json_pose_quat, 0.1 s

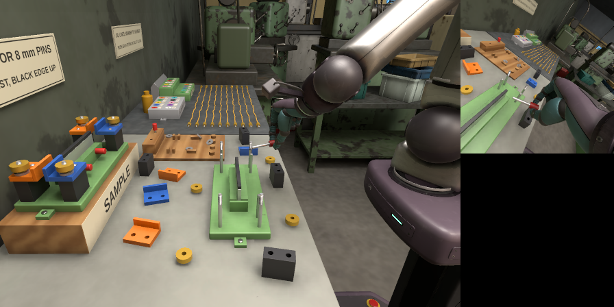R 378 -89 138, 16 -19 -97, 17 -96 21, 3, tips 15 34 125, 17 59 126, 6 45 63, -10 43 56, -22 42 51. Base. Camera 502 531 408, -3 -90 -44, -100 2 1
{"arm": {"position": [0.378, -0.089, 0.138], "rotation": [0.101, 0.988, 0.091, 0.071], "gripper": 0.003, "thumb": [0.015, 0.034, 0.125], "index": [0.017, 0.059, 0.126], "middle": [0.006, 0.045, 0.063], "ring": [-0.010, 0.043, 0.056], "little": [-0.022, 0.042, 0.051]}, "base": [0.000, 0.000, 0.000]}

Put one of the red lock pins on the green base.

{"arm": {"position": [0.372, -0.087, 0.069], "rotation": [0.021, 0.993, 0.015, 0.116], "gripper": 0.000, "thumb": [0.016, 0.047, 0.120], "index": [0.018, 0.048, 0.122]}}
